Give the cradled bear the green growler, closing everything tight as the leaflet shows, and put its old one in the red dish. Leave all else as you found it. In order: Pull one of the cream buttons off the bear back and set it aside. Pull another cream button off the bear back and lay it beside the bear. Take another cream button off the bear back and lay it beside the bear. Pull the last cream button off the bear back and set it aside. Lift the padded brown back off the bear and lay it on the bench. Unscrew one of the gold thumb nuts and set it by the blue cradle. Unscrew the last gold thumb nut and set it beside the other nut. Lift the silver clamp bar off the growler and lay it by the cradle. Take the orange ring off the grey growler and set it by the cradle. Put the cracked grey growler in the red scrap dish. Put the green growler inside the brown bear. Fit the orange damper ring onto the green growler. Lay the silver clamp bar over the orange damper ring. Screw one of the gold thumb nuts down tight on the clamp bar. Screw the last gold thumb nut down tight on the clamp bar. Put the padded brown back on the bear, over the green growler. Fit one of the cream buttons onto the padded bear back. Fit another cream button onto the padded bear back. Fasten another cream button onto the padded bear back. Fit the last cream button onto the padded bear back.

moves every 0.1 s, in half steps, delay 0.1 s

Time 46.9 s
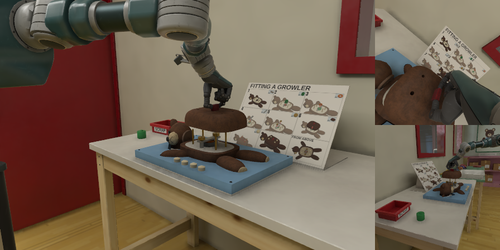C512 R525535492500600500574500567016t517525606i517568608m507544564r491540557l479540552e497475395

R582496410r499501499l500501499
R582498412
R582498412
R582498410r500502499e481494473
R583498408
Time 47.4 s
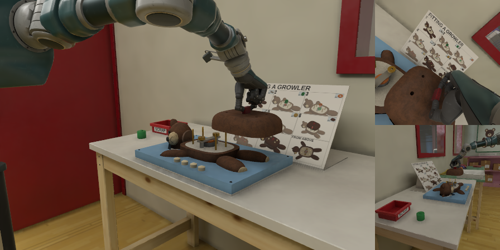C512 R548535469500600500574500567016t517525606i517568608m507545563r490541556l478541551e489469382

R583498410
R582500410
R580508413
R577520417
R563546432
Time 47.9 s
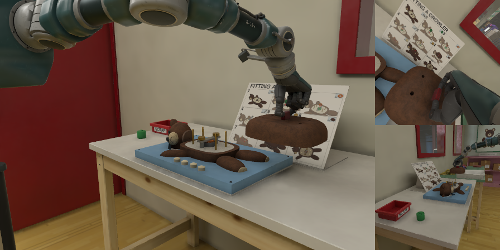C512 R570537445500600500574500567016t517525606i517568608m507545563r490543556l478541551e487469380

R546570449
R525594469
R511604484500500500500
R501592494
R497568496
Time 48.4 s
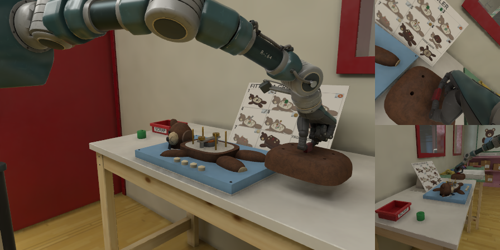C512 R580559435499600500574500567016t517525606i517568608m507545563r490543556l478541551e493474388

R496534499
R494508501
hold
R494496501
hold
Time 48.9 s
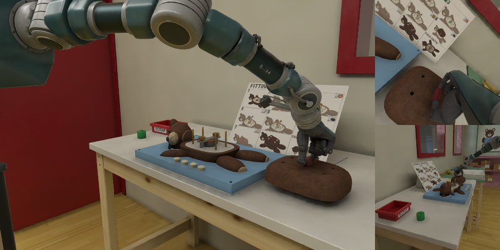C512 R580565435500600500574500567016t517525606i517568608m507545563r490543556l478541551e495476392

R496500501
R494510503496500501500
R495522505494500501500
R495526505
R496522503498500500500
